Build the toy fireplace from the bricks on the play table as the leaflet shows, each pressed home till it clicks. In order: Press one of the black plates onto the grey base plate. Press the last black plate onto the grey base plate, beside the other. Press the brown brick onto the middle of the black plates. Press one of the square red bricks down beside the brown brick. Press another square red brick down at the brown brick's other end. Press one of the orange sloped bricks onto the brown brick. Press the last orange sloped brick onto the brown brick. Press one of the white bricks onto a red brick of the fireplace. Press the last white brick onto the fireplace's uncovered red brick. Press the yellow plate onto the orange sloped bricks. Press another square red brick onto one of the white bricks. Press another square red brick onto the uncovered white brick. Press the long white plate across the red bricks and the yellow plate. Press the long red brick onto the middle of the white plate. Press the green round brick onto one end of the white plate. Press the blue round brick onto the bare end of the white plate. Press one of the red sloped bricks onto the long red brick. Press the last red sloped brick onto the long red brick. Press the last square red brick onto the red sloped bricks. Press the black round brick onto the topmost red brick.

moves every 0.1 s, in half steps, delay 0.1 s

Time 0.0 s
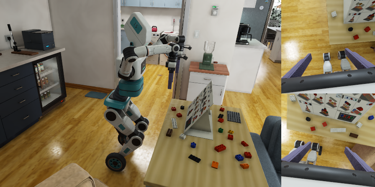C525 R561638589500600500478500402128e490579566 L588638676500600500478500402128e565583747

hold
R500496500 L500496500
R500486500e500486500 L500486500e500486500
R500474500e500472500 L500474500e500472500
R500462500e500462500 L500462500e500462500
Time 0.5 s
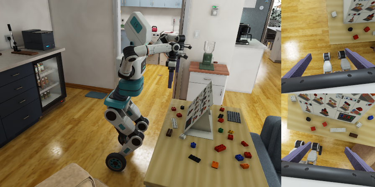C525 R561636589500600500479500402128e490577567 L588636676500600500478500402128e565582747

R500452500e499458502 L500452500e498458499
R500448500e501456503 L500448500e498456499
R500454500e500458500 L500456500e500458500
R500460500e500458500 L500462500e500460500
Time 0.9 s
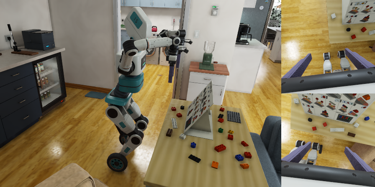C525 R561625589500600500479500402128e490568567 L588625676500600500478500402128e564573747

R500462500e500460500 L500462500e500460500
R500462500e500460500 L500460500e500460500
R500460500e500460500 L500460500e500460500
R500462500e500460500 L500462500e500460500
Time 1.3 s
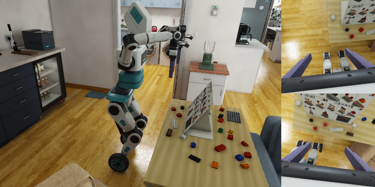C525 R561616589500600500478500402128e490559567 L588616676500600500478500402128e564564747

R500460500e500460500 L500460500e500460500
R500460500e500460500 L500460500e500460500
R500462500e500460500 L500462500e500462500
R500462500e500462500 L500462500e500462500
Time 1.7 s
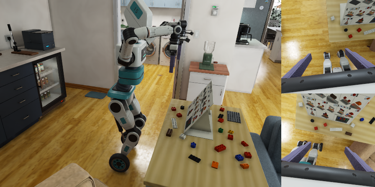C525 R561608589500600500478500402128e490550567 L588608676500600500478500402128e564555747

R500468500e501464498 L500468500e502464501
R500478500e500470496 L500478500e503470502
Le503484502
hold
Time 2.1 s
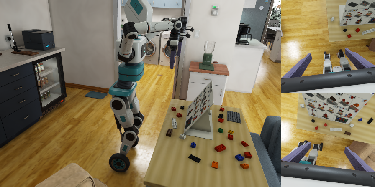C525 R561601589500600500478500402128e490543567 L588602676500600500478500402128e565547747

hold
L500498500
hold
R500500500 L500500500
R500512500e500512500 L500512500e498512499
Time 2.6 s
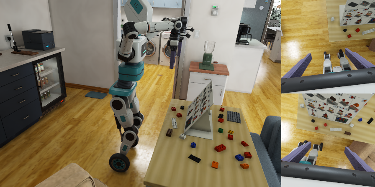C525 R561602589500600500478500402128e490542566 L588602676500600500478500402128e565547747

R500528500e500530500 L500528500e498528499
R500538500e500540500 L500536500e498538499
R500534500e499536502 L500532500e500536500
R500522500e499524502 L500522500e500524500
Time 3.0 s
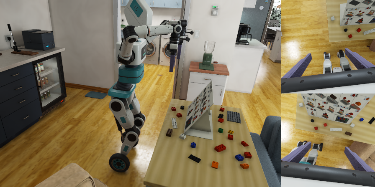C525 R561608589500600500478500402128e490548566 L588608676500600500478500402128e565552747

hold
hold
hold
R500500500
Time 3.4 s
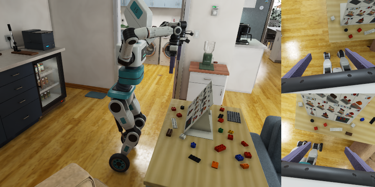C525 R561610589500600500479500402128e490551566 L588610676500600500478500402128e565555747

hold
B500500498
B500500490
B500500478
L499500497 B500500466
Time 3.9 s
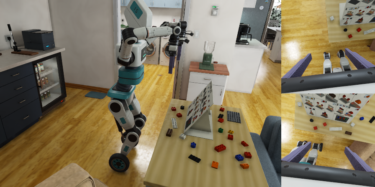C525 R559610587500600500476500403128e488551566 L588610674500600500476500403128e565555746

B500500455
R498500499 B500500445
B500500437
R497500498 L498498499 B500500432
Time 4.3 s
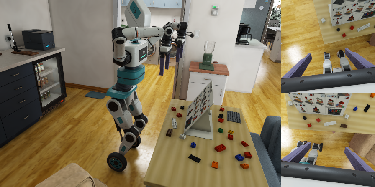C525 R544610576500600500462500407128e473551566 L585610658500600500462500407128e573555734

B500500427
B500500424
B500500424
L501500498 B500500426
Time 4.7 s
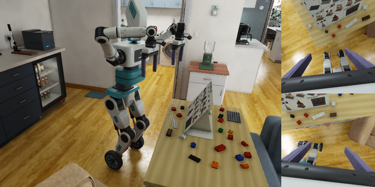C525 R517610564500600500443500418128e446551570 L576610635500600500442500418128e581555712

B500500429
B500500434
B500500442
L501500503 B500500451
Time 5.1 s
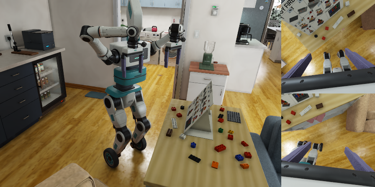C525 R491610559500600500427500432128e422551580 L564610615500600500427500432128e584555688

R502500501 B500500461
R503500499 B500500472
R503500499 B500500484
R504500500 L502500501 B500500494
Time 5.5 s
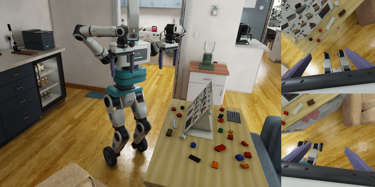C525 R477610558500600500419500441128e409551588 L555610606500600500419500441128e584555674

B502500494
L502500501 B504500486
R498500499 B507500476
B510500468
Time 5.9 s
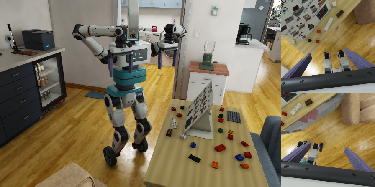C525 R475610557500600500418500443128e408550589 L554610603500600500418500443128e585555672

R498500499 L498502499 B512499460
R498500499 B514499452
L498500499 B516499445
B518499439
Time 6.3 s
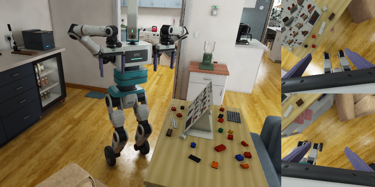C525 R458610554500600500410500457128e396551596 L544610587500600500410500457128e585555648

B519499433
L498500499 B521499429
R497500501 B522499425
B523498422
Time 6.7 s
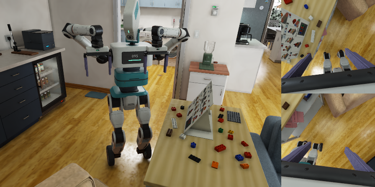C525 R435610553500600500403500477128e384551608 L526610567500600500403500477128e579555618

B523498420
B523498420
B523498420
L500500500 B524498420
